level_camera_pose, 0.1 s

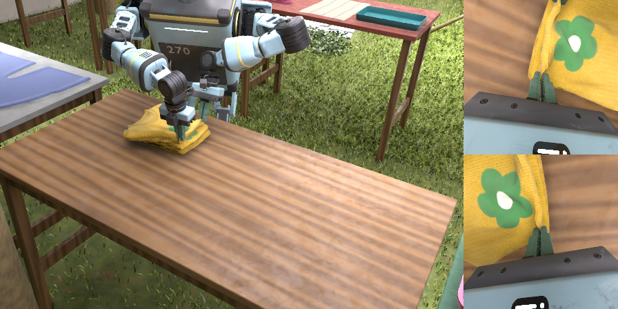R -152 810 1365, 8 99 15, 89 0 -46, 3. L -84 810 1496, -16 93 -33, -90 0 45, 5. Base. Camera 881, 1 54 84, 100 -3 0
R462703591508599515589500454003 L479702624484593467410500545005 B500500500

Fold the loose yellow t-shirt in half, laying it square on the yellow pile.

R462703591508599515589500454000 L479703624484593467410500544000
